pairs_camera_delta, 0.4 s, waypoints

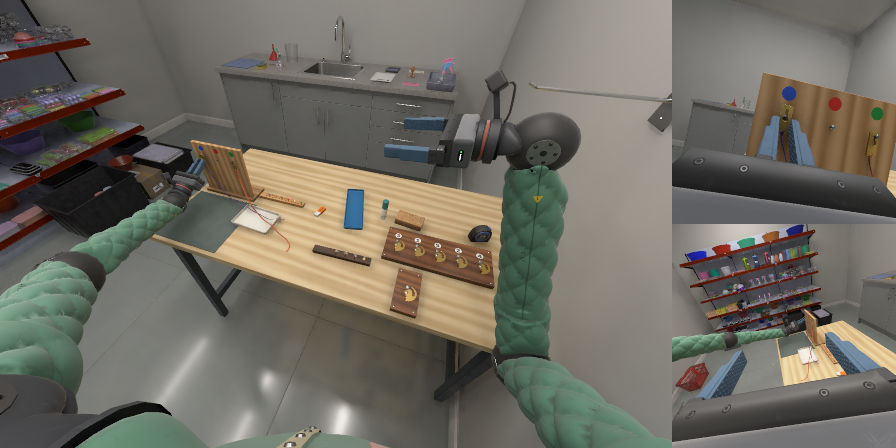R 121 -162 466, -88 -21 42, 45 -64 63, 110. L -576 -262 1076, 32 -88 34, 94 25 -24, 15. Camera 753, 0 -71 -71

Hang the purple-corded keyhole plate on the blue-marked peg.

R: position x=+0 y=+0 z=+0 rotation rx=+0.1 ry=+0.0 rz=+0.0 | L: position x=+1 y=-3 z=+4 rotation rx=+0.0 ry=+0.0 rz=+0.0 grip=-15
